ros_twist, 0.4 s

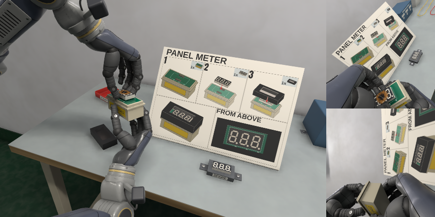R 496 163 189, 4 67 74, 100 -3 -3, 36, tips 15 21 124, 21 72 125, 4 72 125, -13 72 122, -28 68 109. L 500 166 228, -5 -13 -99, -100 4 5, 24, tips 15 -25 124, 21 -64 125, 4 -65 125, -13 -64 122, -28 -62 109. Base. Camera 265 -189 442, 61 60 -52, 73 -69 6

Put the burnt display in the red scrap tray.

right_twist: {linear: {x: 0.000, y: 0.000, z: 0.000}, angular: {x: 0.00, y: 0.00, z: 0.00}}
right_gripper: {position: 0.021}
right_thumb: {thumb_x: 0.000, thumb_y: 0.000, thumb_z: 0.000}
right_index: {index_x: 0.000, index_y: 0.000, index_z: 0.000}
right_middle: {middle_x: 0.000, middle_y: 0.000, middle_z: 0.000}
right_ring: {ring_x: 0.000, ring_y: -0.002, ring_z: 0.000}
right_little: {little_x: 0.000, little_y: 0.000, little_z: 0.000}
left_twist: {linear: {x: 0.000, y: 0.000, z: 0.000}, angular: {x: 0.00, y: 0.00, z: 0.00}}
left_gripper: {position: 0.005}
left_thumb: {thumb_x: 0.013, thumb_y: -0.110, thumb_z: -0.051}
left_index: {index_x: -0.003, index_y: 0.051, index_z: -0.023}
left_middle: {middle_x: 0.002, middle_y: 0.036, middle_z: -0.011}
left_ring: {ring_x: 0.002, ring_y: 0.018, ring_z: -0.005}
left_little: {little_x: 0.000, little_y: 0.000, little_z: 0.000}
cmd_vel: {linear: {x: 0.000, y: 0.000}, angular: {z: 0.000}}
